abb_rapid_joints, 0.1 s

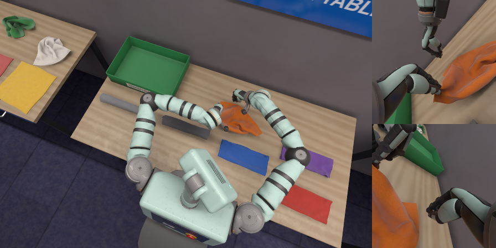R joints 104 48 -83 76 119 -51 5, 650 -43 115, 3 4 -100, 56 83 5, 0, tips 11 38 102, 19 42 105, 2 42 105. L joints 98 43 -66 115 92 -118 128, 524 21 137, 6 0 -100, -100 0 -6, 0, tips 11 -35 106, 18 -41 105, 2 -42 106. Torso joints 154. Base. Camera 83 13 1122, 32 13 -94, 38 -93 0
T_ROB_R: MoveAbsJ [104.2,48.0,-83.4,76.1,118.8,-51.5,4.6], vmax, fine, tool0;
T_ROB_R: g_MoveTo 0.0;
T_ROB_R: Set_thumb [10.9,37.9,102.4];
T_ROB_R: Set_index [19.1,42.2,105.3];
T_ROB_R: Set_middle [2.3,42.5,105.3];
T_ROB_L: MoveAbsJ [97.7,42.7,-65.7,114.5,92.3,-117.7,128.0], vmax, fine, tool0;
T_ROB_L: g_MoveTo 0.0;
T_ROB_L: Set_thumb [10.6,-34.5,105.7];
T_ROB_L: Set_index [17.6,-40.9,105.1];
T_ROB_L: Set_middle [1.9,-41.5,105.9];
Set_torso [154.0];
Set_base [0.0,0.0,0.0];

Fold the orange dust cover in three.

T_ROB_R: MoveAbsJ [103.5,47.1,-82.7,74.7,119.7,-52.2,2.4], vmax, fine, tool0;
T_ROB_R: Set_thumb [10.9,34.9,102.9];
T_ROB_R: Set_index [19.7,44.2,105.8];
T_ROB_R: Set_middle [1.7,44.9,105.5];
T_ROB_L: MoveAbsJ [97.6,42.7,-65.7,114.5,92.3,-117.7,127.9], vmax, fine, tool0;
T_ROB_L: g_MoveTo 0.5;
T_ROB_L: Set_thumb [15.1,-57.6,97.3];
T_ROB_L: Set_index [16.2,-28.0,99.1];
T_ROB_L: Set_middle [3.7,-34.0,102.1];
Set_base [0.0,0.2,0.0];
